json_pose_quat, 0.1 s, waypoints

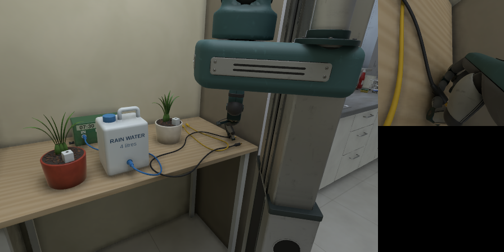R 29 -531 -2, -25 -7 -97, 27 -96 1, 6, tips 17 27 106, 20 52 107, 7 44 68. Base. Camera 87 574 466, 14 -92 -35, -98 -17 4
{"arm": {"position": [0.029, -0.531, -0.002], "rotation": [0.020, 0.983, 0.132, -0.128], "gripper": 0.006, "thumb": [0.017, 0.027, 0.106], "index": [0.020, 0.052, 0.107], "middle": [0.007, 0.044, 0.068]}, "base": [0.000, 0.000, 0.000]}

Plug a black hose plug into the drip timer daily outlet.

{"arm": {"position": [0.029, -0.533, -0.004], "rotation": [0.028, 0.974, 0.164, -0.155], "gripper": 0.000, "thumb": [0.018, 0.029, 0.105], "index": [0.020, 0.048, 0.105], "middle": [0.007, 0.044, 0.066]}, "base": [0.000, 0.000, 0.001]}
